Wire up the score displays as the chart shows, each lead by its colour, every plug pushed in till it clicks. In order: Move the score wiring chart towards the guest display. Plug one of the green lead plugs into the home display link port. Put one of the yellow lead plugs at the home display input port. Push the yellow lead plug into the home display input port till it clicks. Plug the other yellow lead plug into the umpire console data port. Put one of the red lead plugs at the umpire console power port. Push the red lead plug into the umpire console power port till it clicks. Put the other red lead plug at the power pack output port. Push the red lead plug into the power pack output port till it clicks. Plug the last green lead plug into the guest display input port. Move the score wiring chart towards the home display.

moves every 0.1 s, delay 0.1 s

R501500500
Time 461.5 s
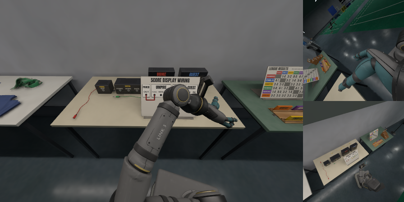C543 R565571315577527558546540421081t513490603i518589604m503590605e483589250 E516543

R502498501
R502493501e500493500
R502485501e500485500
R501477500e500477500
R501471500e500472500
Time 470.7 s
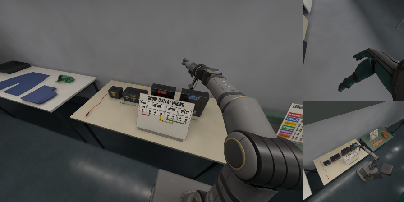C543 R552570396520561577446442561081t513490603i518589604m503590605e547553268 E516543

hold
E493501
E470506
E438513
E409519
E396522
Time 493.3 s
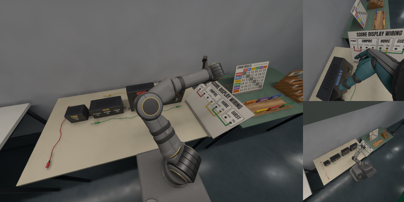C549 R561599381451556567585549520060t512490603i513588604m505537562e494569304 E486549

hold
hold
hold
hold
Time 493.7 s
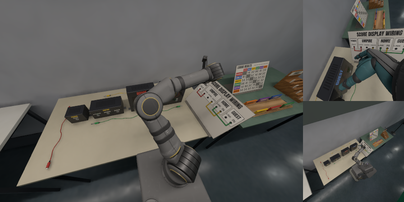C549 R561599381451556567584549521060t512490603i513588604m505537562e493569304 E486549

hold
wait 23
R498499501
R494498502501498499500e499497495
R488496504501496498500e498494489
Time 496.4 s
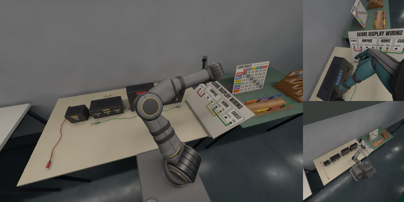C549 R560598381451556567585549521060t512490603i513588604m505537562e493569304 E486549

R482494506502494498500e497490483
R475492508503492497500e497488478
R468490509504491497500e497485472
R461489510505488496500e499483467
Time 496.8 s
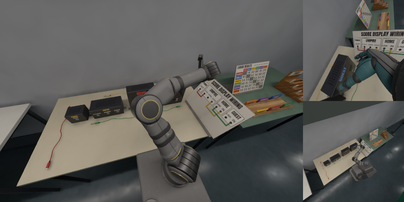C549 R553596383448556564584546529060t512490603i513588604m505537562e492566298 E486549

R454489510505487496500e503481463
R449490511506485495500e507480460
R443491510506483495500e513479458
R439493509506481495500e520478459
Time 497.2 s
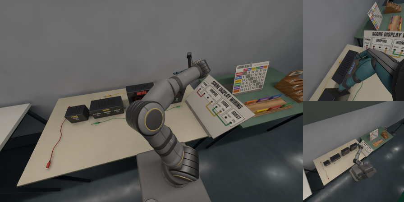C549 R537593387441555559581539545060t512490603i513588604m505537562e493559285 E486549

R434495507506480495500e527478461
R429498506507478496500e533479466
R424502504507477496500e538481472
R419506501507476496500e541484481
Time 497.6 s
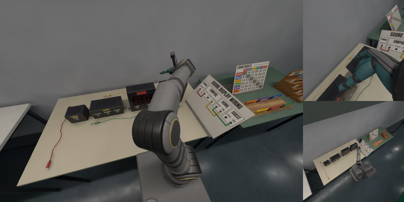C549 R514592388431554548569531565060t512490603i513588604m505537562e503553274 E486549

R415510497507476496500e543486489
R410514492507475496500e543489499
R407518486507474497500e542492509
R404521480507474497500e537495518
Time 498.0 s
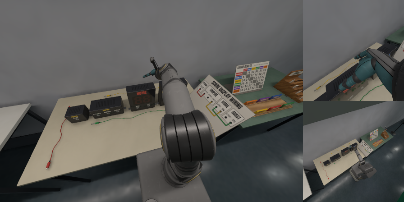C549 R485596385423555532550522584060t512490603i513588604m505537562e516549271 E486549

R403524473507474497500
R403526465507474497500
R406528458507474498500
R410528452506475498500
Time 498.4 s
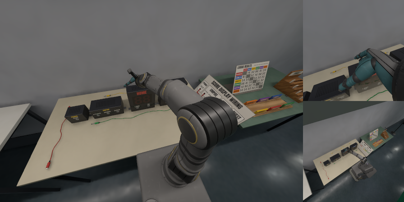C549 R453604374418556513524513596060t512490603i513588604m505537562e525548280 E486549

R415528447506476499500
R422527443506477499500
R430526441506479500500
R440523442505481500500
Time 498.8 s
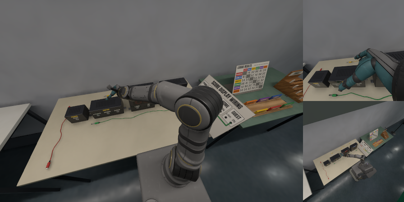C549 R427613356418557495498506600060t512490603i513588604m505537562e524551291 E486549

R449521445504483500500
R459518451503485500500
R468515458503488501500e486508514
R477511467502491501500
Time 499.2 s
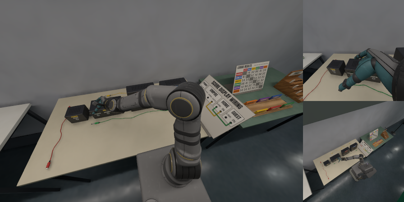C549 R412620339420558484481501598060t512490603i513588604m505537562e519554298 E486549

R485508477501494501500
R492504487
hold
hold
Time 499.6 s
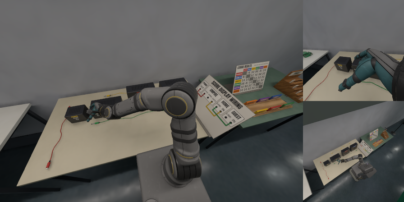C549 R408622332421557480476500597060t512490603i513588604m505537562e517555299 E486549

hold
hold
hold
R501499501
hold
hold
R502499501
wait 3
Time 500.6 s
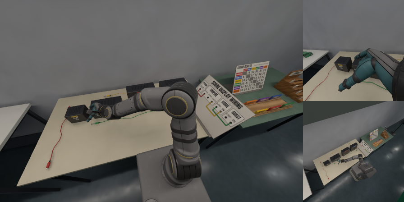C549 R408622332420557480476500597060t512490603i513588604m505537562e517555299 E486549

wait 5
R498512504502502500500t500504501i500499500
R496526508503504500500t500511501i500493501
R493543513504506500500t500516501i500488501
R491553518504507500500i500490500
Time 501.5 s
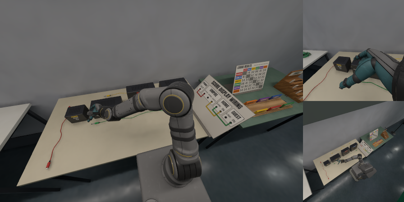C549 R407628334420558484479498598046t512500605i513580606m505537562e514559304 E486549

R491561522503506501500t500511500
R491565525503504502500t500512500i500493499
R491567527t500512500i500490500
R491566528501500502500t500504500i500489500
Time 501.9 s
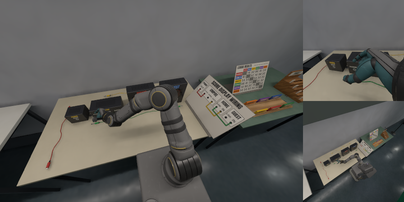C549 R403649342418557490484494599026t512514605i513569605m505537562e506574318 E486549

R491565529499497501500t500502500i500495500
R492563529498496500500t500502500i500495500
R492557527497494499500i500495499
R493547524496494498500t502514497i502484497m500500498
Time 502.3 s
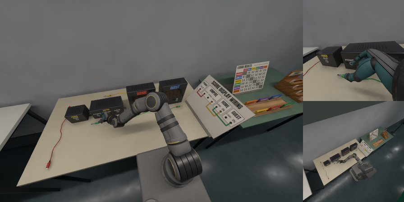C549 R400669351419557486481496598020t512517605i513561605m505537562e502593327 E486549

R494534518496495498500t500503499i500496499m501500500
R497522513497496499500t500498500i499503501m500500501
R499511507
hold
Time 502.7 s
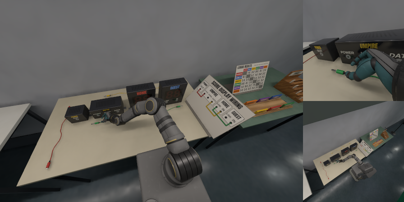C549 R398679355421557480475500597016t513519604i513559605m505537562e502603329 E486549

hold
Ri500501500
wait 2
R493503500
R486508500
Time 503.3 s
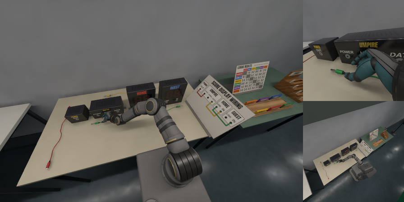C549 R398679356421557480475500597018t513518604i513561606m505537563e501604329 E486549

R479512499500501500500
R478514499
R482512498
R487510498
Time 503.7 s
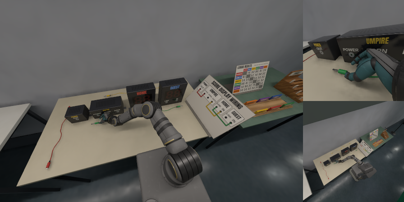C549 R391684355420557480476500597018t513518604i513561606m505537563e495609327 E486549

R491508499
R493507499
R494506499
R495505499
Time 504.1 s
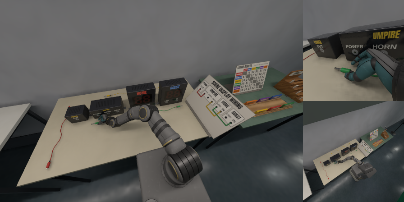C549 R388686355420557481476500597018t513518604i513561606m505537563e492613325 E486549

R497504499
R498503499
hold
hold
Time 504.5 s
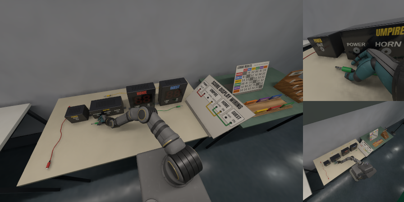C549 R387688355420557481476500597018t513518604i513561606m505537563e491614325 E486549

hold
Rt500502500i500496500
Rt500505500i500494500
Ri500494500
Rt500504500i500494499
